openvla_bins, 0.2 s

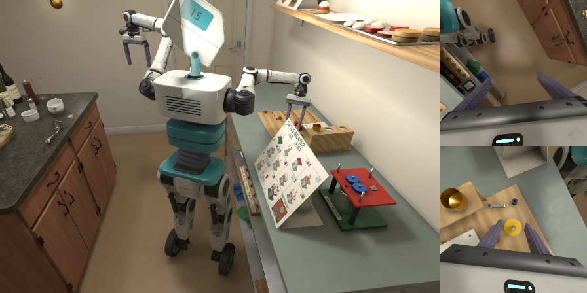R 418 -125 1459, -15 95 27, -89 -25 37, 63. L -492 -504 1547, 1 83 56, -94 -19 29, 128. Base. Camera 835, -1 -83 -56

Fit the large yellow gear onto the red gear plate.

127 131 135 128 131 128 125 128 128 128 128 128 128 255 128 128 128
